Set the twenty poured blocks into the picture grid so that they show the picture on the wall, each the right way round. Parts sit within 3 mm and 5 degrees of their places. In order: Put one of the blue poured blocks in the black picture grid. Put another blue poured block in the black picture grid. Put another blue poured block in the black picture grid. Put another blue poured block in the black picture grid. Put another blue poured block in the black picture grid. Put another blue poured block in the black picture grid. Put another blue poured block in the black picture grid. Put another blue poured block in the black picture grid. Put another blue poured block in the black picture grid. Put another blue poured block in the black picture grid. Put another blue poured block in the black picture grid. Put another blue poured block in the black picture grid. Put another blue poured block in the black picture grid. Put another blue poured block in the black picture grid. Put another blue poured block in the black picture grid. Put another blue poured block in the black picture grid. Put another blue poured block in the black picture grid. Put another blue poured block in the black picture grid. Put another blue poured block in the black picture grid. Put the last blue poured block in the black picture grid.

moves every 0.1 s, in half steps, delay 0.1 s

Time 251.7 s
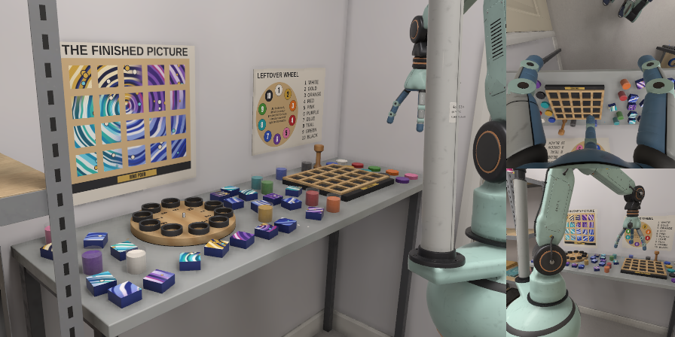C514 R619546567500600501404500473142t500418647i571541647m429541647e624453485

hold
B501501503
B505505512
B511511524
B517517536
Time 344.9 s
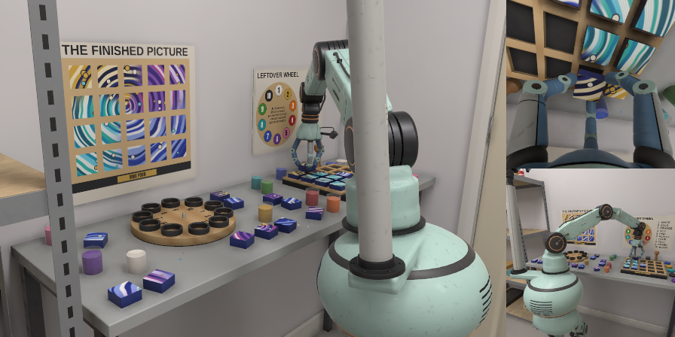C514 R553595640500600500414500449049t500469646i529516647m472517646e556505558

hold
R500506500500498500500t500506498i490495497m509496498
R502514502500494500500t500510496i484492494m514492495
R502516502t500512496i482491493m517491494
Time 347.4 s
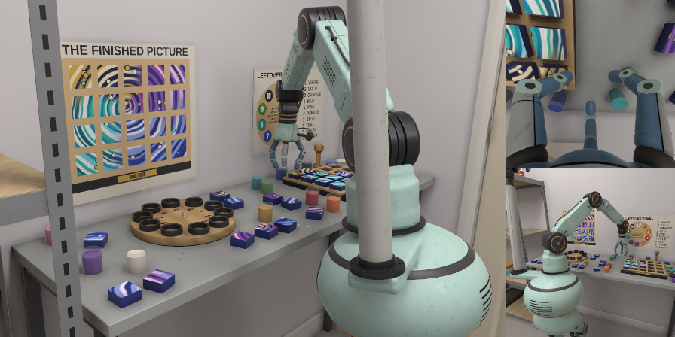C514 R527592613501600501405501470061t500462646i534519646m467519646e542483541

R416500412498522500500
R416500412498522500500
R416500412500520500500
R416500412500520500500
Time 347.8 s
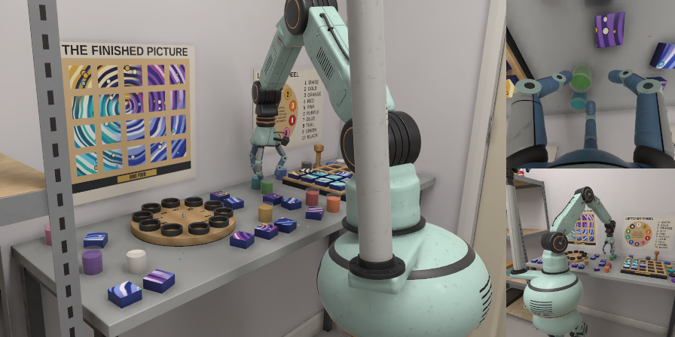C514 R509592593501600501401501486062t500461646i534519646m467519646e534476530

R416498412498522500500
R416498412498522500500
R417500414498522500500
R416500412498522502500
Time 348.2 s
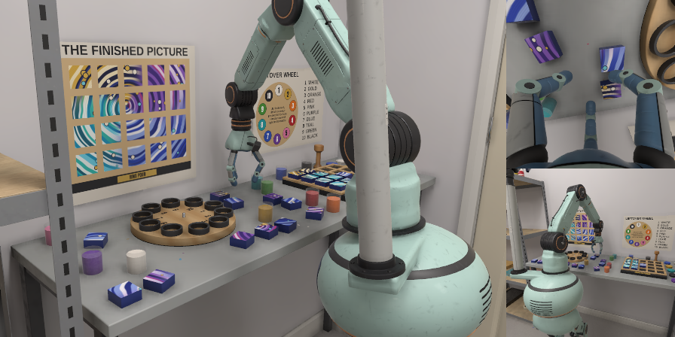C514 R490592574501600501400501503062t500461646i534519646m467519646e527472520

R416500412498522502500
R416500412500522500500
R416500412500522500500
R417500414498522500500
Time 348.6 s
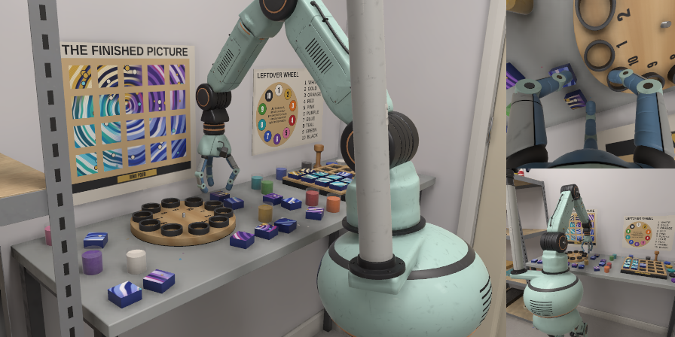C514 R472592555501600501402501519062t500461646i534519646m467519646e520471511

R417500414498522500500
R415500414500522502500
R414500412500522502500
R416502412498522500500
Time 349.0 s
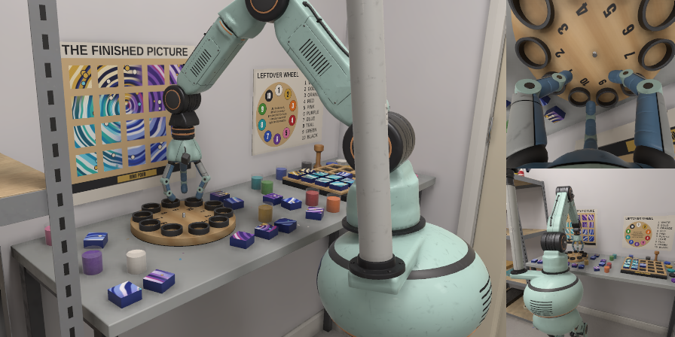C514 R456592538501600501406500534062t500461646i534519646m467519646e514473505

R416502412498522500500
R416500412498522502500
R414500412500522502500
R414502412500522500500
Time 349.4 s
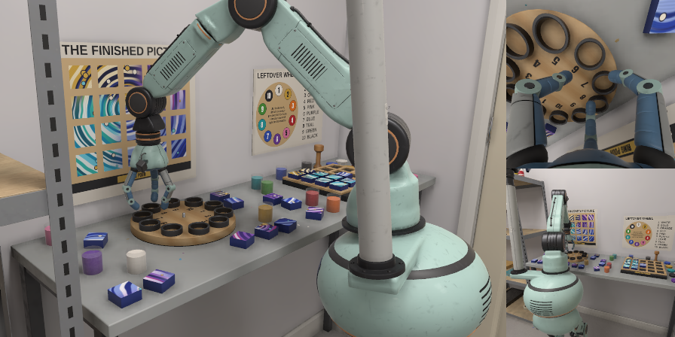C514 R435592516501600501414500551062t500461646i534519646m467519646e502479496

R417502414498522500500
R425502423498520502500
R435502435500518502500
R455510454500514502500
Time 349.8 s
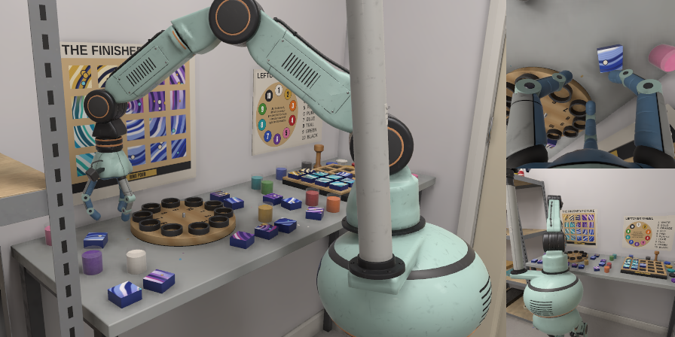C514 R419593499501600500423500563062t500461646i534519646m467519646e493487488

R472516471498508502500
R487512486
hold
R500500502500500500500
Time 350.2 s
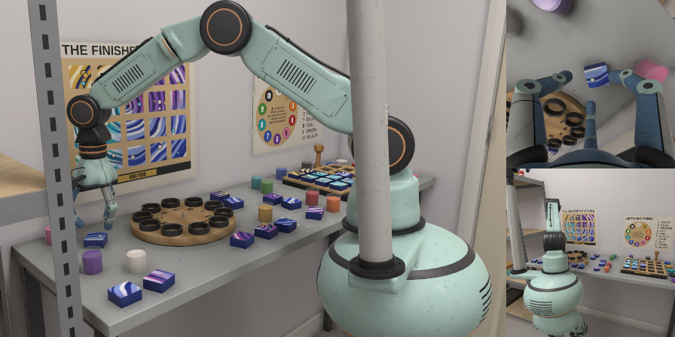C514 R415595495500600500425500566062t500461646i534519646m467519646e490490486

hold
hold
R496500501
R492500501
R490500502
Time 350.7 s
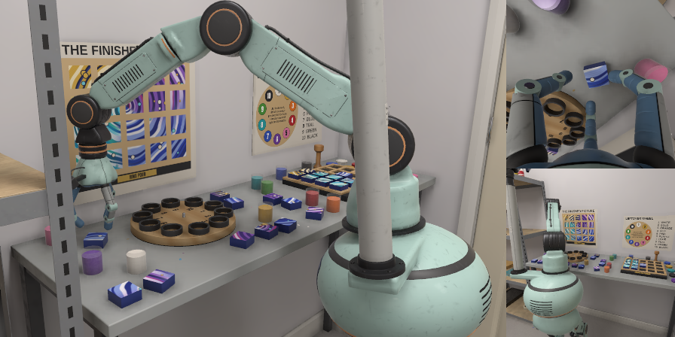C514 R414595495500600500425500566062t500461646i534519646m467519646e490491487

R489500504
hold
hold
hold
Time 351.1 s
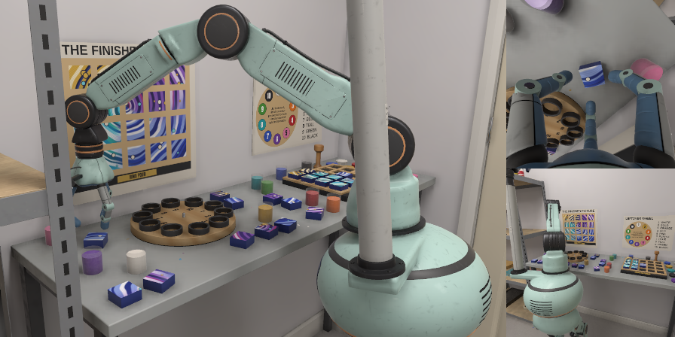C514 R412595496500600500425500566062t500461646i534519646m467519646e489492487

R500518498500502500500
R500538498
R500544500500502500500
R500538500t500505500i495497500m505497500
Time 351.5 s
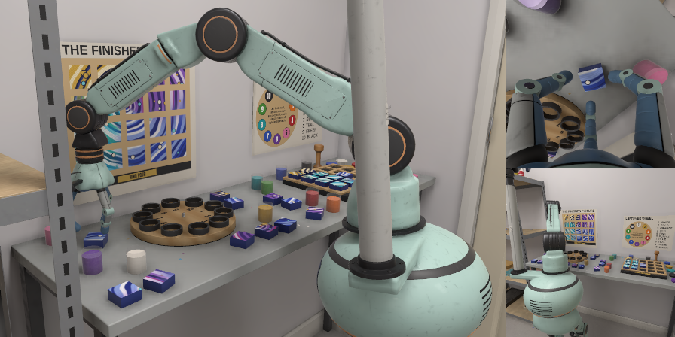C514 R412599495500600500426500567062t500461646i534519646m467519646e488494487

R500526500t500511500i490494500m510494500
R500514500t500511500
Rt500502500i496498499m503498499
Rt500503498i494497497m506496497
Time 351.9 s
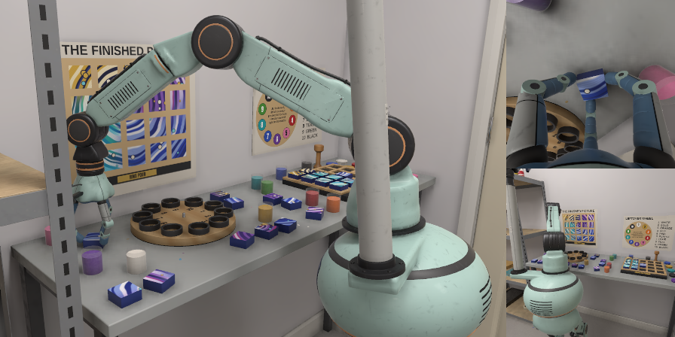C514 R412605496500600500426500567049t500467647i528516647m472517647e486497487

hold
Ri495497498m505496498
R500498500t500504499
R500484500i496497499
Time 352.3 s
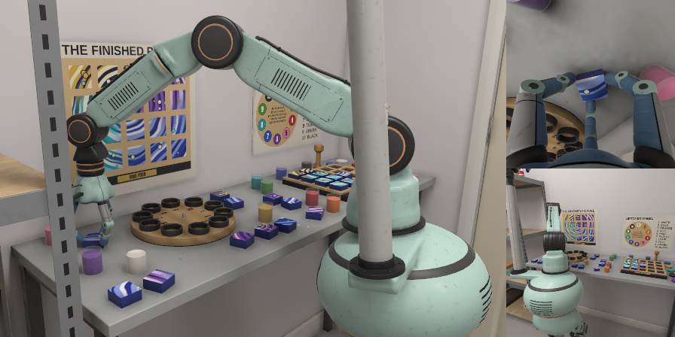C514 R412605496500600500426500567049t500466646i528516646m472516646e486497487

R500464502
R509440506500504500500
R525428516500510500500
R549446532500520500500
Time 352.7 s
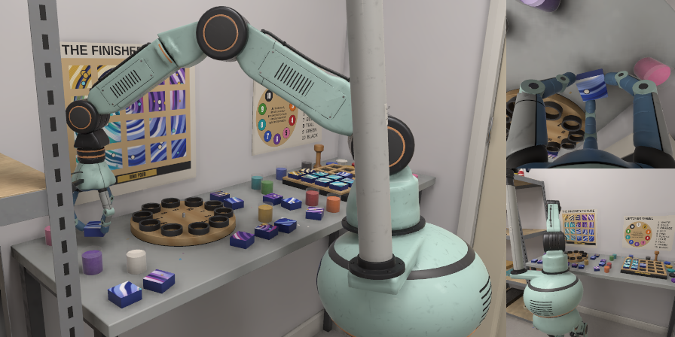C514 R415593497500600500428500570049t500466646i528516646m472516646e491489488

R568472548500528500500
R587488561500534500500
R598496567500538498500
R603498570500538498500
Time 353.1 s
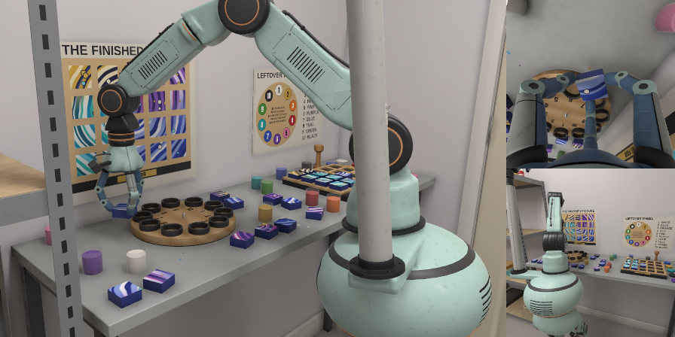C514 R433590510499600500447500585049t500466646i528516646m472516646e502478493

R603500570502538498500
R603500570502540498500
R600500569500538498500
R600498569500538500500
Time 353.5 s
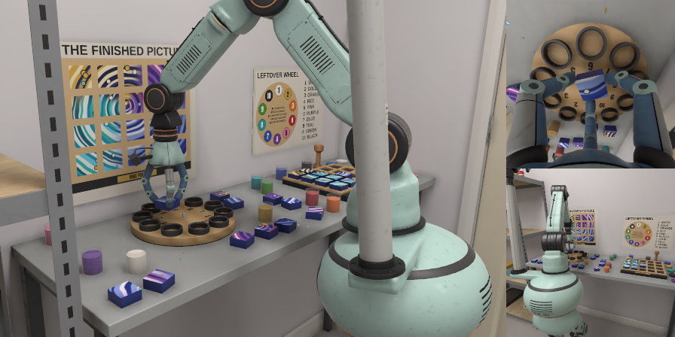C514 R455590525500600499474500597049t500466646i528516646m472516646e514469499

R601498571502538500500
R603500570502538498500
R603500570502538498500
R600500569500538498500i496496499
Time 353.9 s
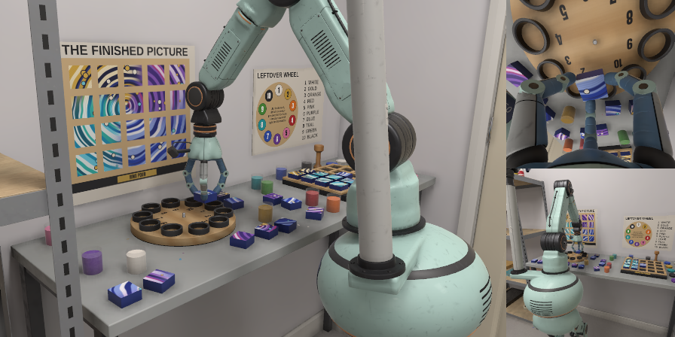C514 R477590540499600500503500600049t500466646i528516646m472516646e525465503

R601500571500538498500
R601500571502538498500
R601500571502538498500
R601500571502538498500
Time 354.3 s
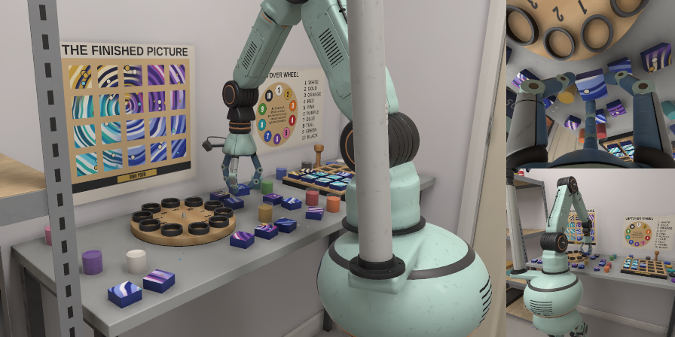C514 R500590556499600500532501595049t500466646i528515646m473516646e534463508

R601500571502538498500
R601500571502538498500
R601500573500538498500
R601500573500538498500t500505499m503496499
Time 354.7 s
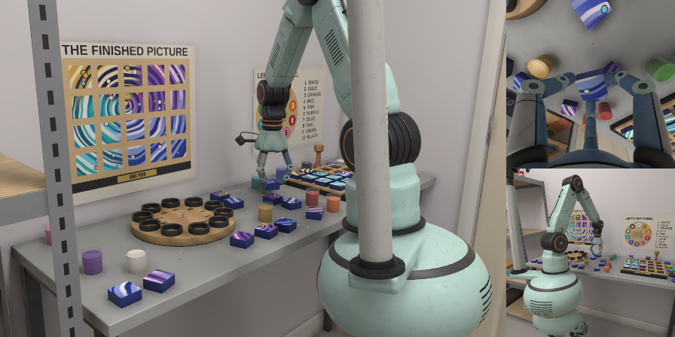C514 R522590571499600499557501582049t500466646i528515646m473516646e541463515

R601500573502538498500
R601500573502538498500
R599500573502538498500
R599500573502538498500
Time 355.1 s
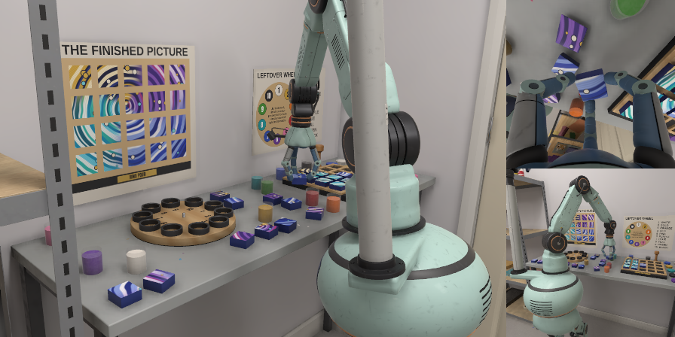C514 R544590586500600500579501562049t500466646i528515646m472515646e549467524

R601500573502538498500
R601502573502538500500
R601502573502538500500
R601500571500538498500
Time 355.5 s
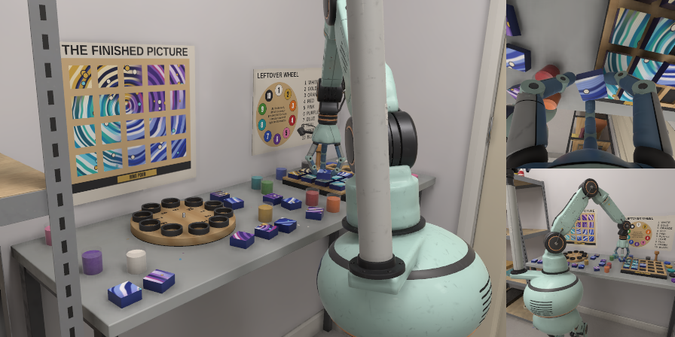C514 R566590602499600500593501537049t500466646i528515646m472515646e559473534

R601500571500538498500
R596502570502536498500
R587504561502534498500
R568510546502528500500
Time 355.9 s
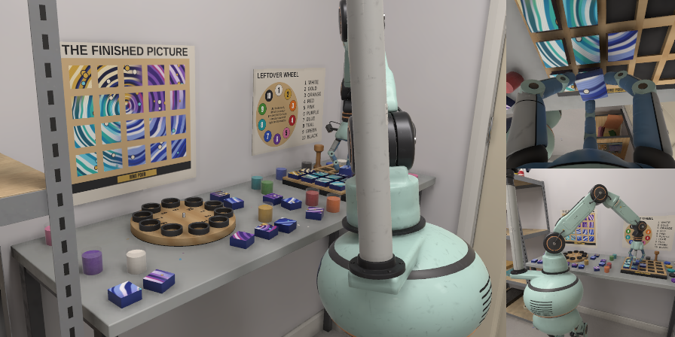C514 R587590616500600499599500510049t500466646i528515646m472515646e570482544

R545520532502520500500
R521526516
R507526507
R500516500
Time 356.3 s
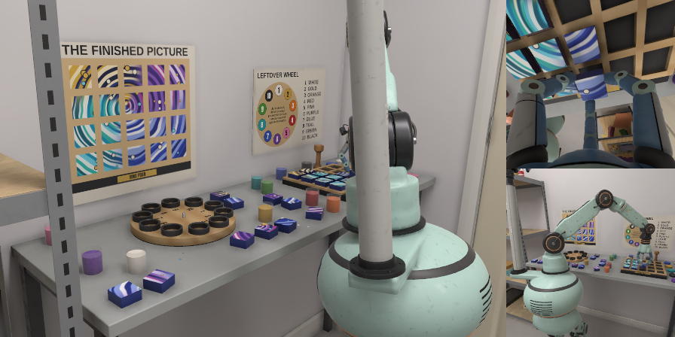C514 R594595621500600500600500501049t500466646i528515646m472515646e574488549

hold
hold
hold
R500504502500502500500t500507498i495495498m505495498
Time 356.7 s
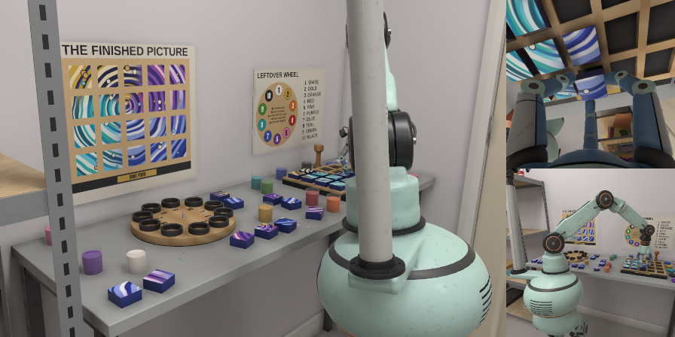C514 R594596620500600500600500501049t500466646i528515646m472515646e574488549

R501510504t500511497i490492496m511492496
R500514502500502500500t500513496i487491495m514491495
R500514500
R500514500t500514496
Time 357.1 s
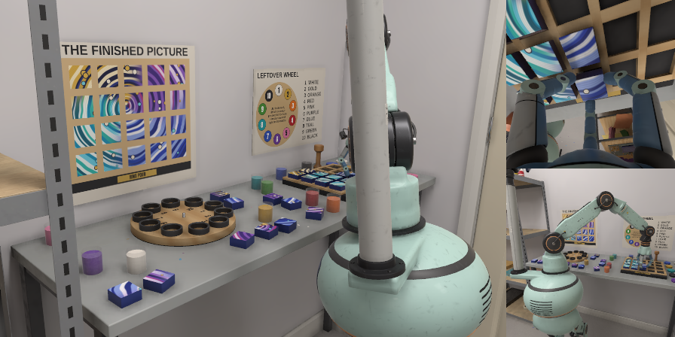C514 R594598621500600500600500500047t500466646i527514646m473515646e574490550

R500512500t500510497i491493497m509493497
R500508500t500503499i497498499m503498499
R500506500t500498500i501500500m499500500
Rt500497500i502501500m498501500
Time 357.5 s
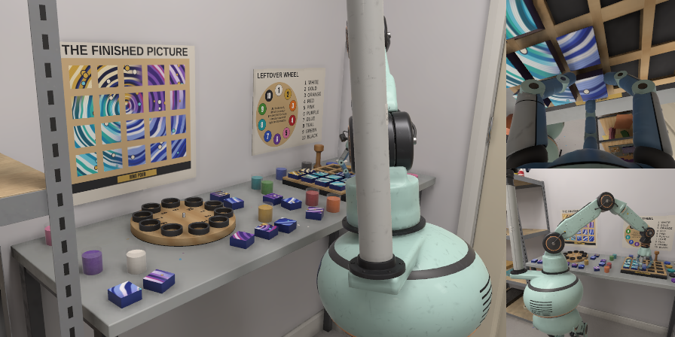C514 R594600621500600500600500500050t500465646i528515646m472516646e574491550

hold
R500500500
Rt500501500
R500498500
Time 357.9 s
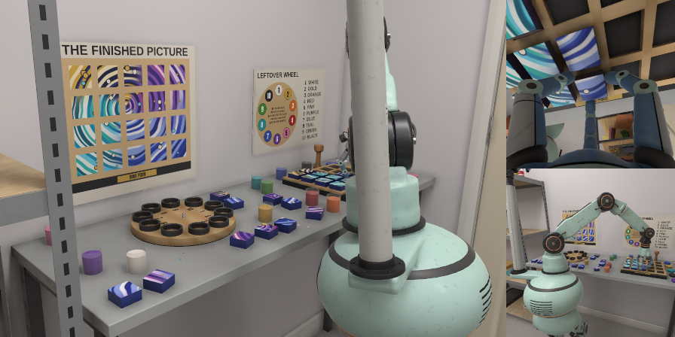C514 R594600621500600500600500500053t500464646i529516646m471517646e574491550

R500482500
R498468498t500498500i503501500m498501500
R490462492500498500500i504502500m496502500
R478468482500496500500t500497500i504503500
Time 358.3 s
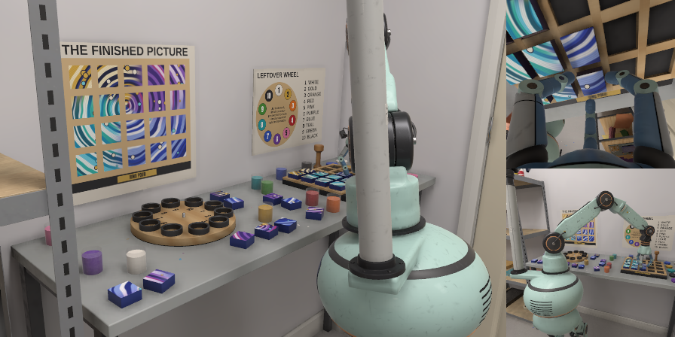C514 R593595620500600500600500500056t500463646i531516646m469517646e574487548

R459480465500492500500m497502500
R439492448498488500500
R422498433498486500500i500501500
R413500425500486500500
